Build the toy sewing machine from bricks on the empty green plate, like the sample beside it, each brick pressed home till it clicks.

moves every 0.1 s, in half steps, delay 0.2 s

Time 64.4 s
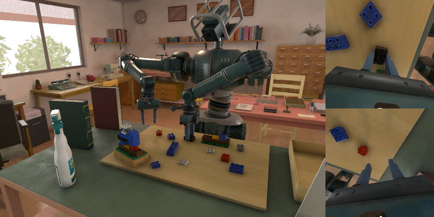C517 R481600513500600500402500479050e445524576 L531610487500600500562500579030e587518454

R541510479 L572456476502490499500
R536518482 L585462470500488500500
R523520488 L591470469499486498500e595462485
R510518494 L594474469499488498500
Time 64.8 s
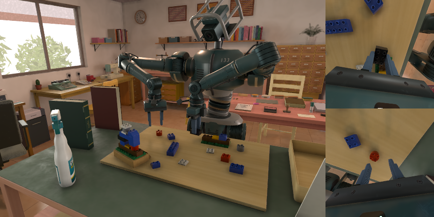C517 R491602508500600501402500479050e446522564 L540600484500600500557500582030e598511450

R502514499 L588482471499488498500
R500508500 L580492473501490497500
L560504479502492499500
L536516487500494500500
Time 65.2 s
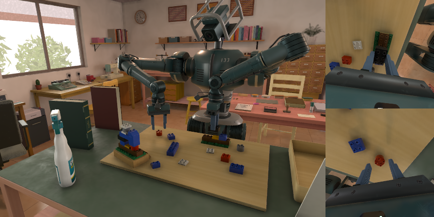C517 R494606507500600500402500479050e447523559 L560594477499600500549501587030e620505448

L517520494
L506514499
hold
R500500500
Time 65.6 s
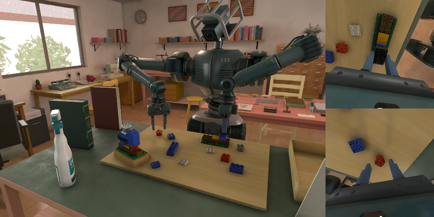C517 R494606507500600500402500479050e447524559 L570597474500600500545500589030e631507447

hold
hold
L497504499
L497506499
L500508500
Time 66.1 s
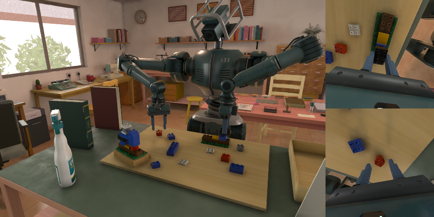C517 R494606507500600500402500479050e447524559 L570597474500600500545500589030e631507447

L500510500
hold
L500502500
hold
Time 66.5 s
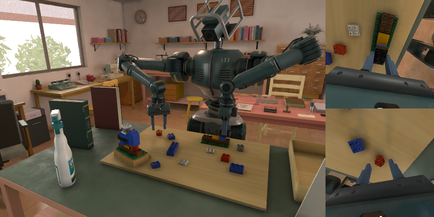C517 R494606507500600500402500479050e447524559 L570599474500600500545500589030e630508446

hold
L500510500
L500516500
L500518500
R499504498 L500518500
R499518498
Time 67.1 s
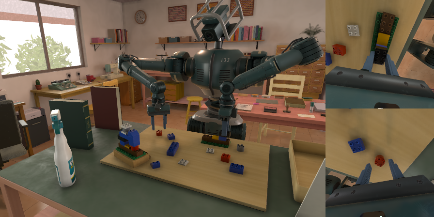C517 R494606507500600500402500479050e447524559 L570600474500600500545500589030e629509446

R501530497e501506487
R499528498 L500506500
R499518498 L500496500e499490503
R500508500 L500494500
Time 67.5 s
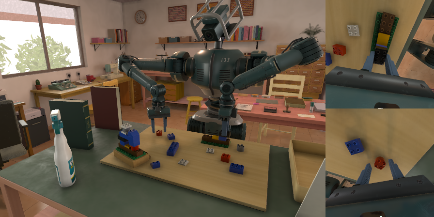C517 R494610507500600500402500479050e447524557 L570600474500600500545500589030e629509446

hold
hold
L500498500
hold
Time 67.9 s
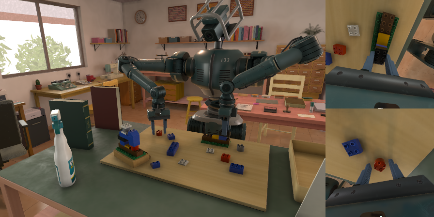C517 R494612507500600500402500479050e447525556 L570599474500600500545500589030e629507447

hold
R500500500500500500460 L500504500500500500507
R500500500500500500460 L500506500
R500500500500500500460 L500504500
R500500500500500500465 L500502500
hold
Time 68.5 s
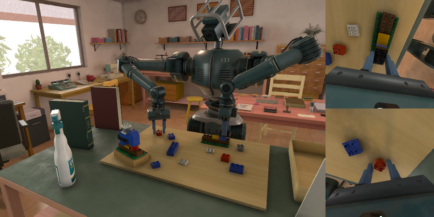C517 R494612507500600500402500479035e447525556 L570600474500600500545500589031e629508447

hold
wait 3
R503478498 L500500500500500500519
R511458495500498500500
R536452487
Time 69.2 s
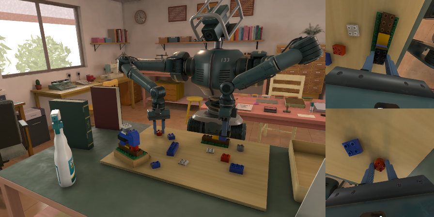C517 R494612507500600501402500479031e447525556 L570600474500600500545500589031e629508446

R563454477500498500500 L500498500
R581460468500496500500e532470416 L502480499500498500500
R590468467e541470408 L507464493500496500500
R594472465500496500500 L531466478500492500500
